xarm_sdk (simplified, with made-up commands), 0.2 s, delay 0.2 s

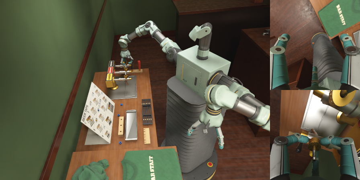R 181 -752 200, 0 0 -100, 79 -61 0, 35, tips 0 -27 132, 17 14 132, -23 15 133. L 334 357 451, 0 0 -100, 84 -54 0, 142, tips 0 82 147, 71 -41 147, -71 -41 147. Base. Camera 849 687 1204, -34 -68 -65, -86 51 -8
right.set_servo_cartesian([181.4, -751.9, 200.1, 179.9, 0.2, 52.3])
right.set_gripper_position(210)
right.move_thumb(0.0, -26.8, 132.2)
right.move_index(17.3, 14.0, 131.7)
right.move_middle(-22.7, 15.4, 132.8)
left.set_servo_cartesian([333.6, 357.4, 450.7, -179.9, 0.1, 57.2])
left.set_gripper_position(850)
left.move_thumb(0.0, 82.0, 146.6)
left.move_index(71.1, -41.0, 146.5)
left.move_middle(-71.1, -41.0, 146.5)
base.move(0.0, 0.0, 0.0)

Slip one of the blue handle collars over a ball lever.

right.set_servo_cartesian([181.9, -751.8, 200.1, 179.8, 0.1, 52.3])
right.set_gripper_position(244)
right.move_thumb(0.0, -28.1, 132.2)
right.move_index(24.4, 15.0, 132.6)
right.move_middle(-24.2, 14.2, 132.7)
left.set_servo_cartesian([334.0, 357.5, 450.5, -179.8, 0.1, 57.2])
base.move(0.0, -0.1, 0.0)
